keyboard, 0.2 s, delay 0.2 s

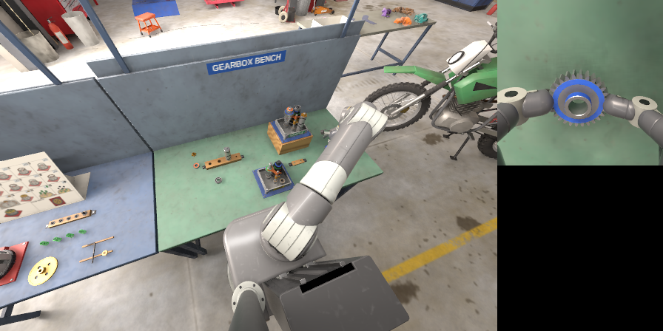R 523 855 670, 1 100 1, 26 -1 96, 46, tips 0 -38 159, 30 103 173, 0 32 160, -30 101 173. Base. Head -19 58. Camera 893, 0 84 54, 100 0 0

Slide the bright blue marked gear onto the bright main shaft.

> a27 r15 s35 e1 x15
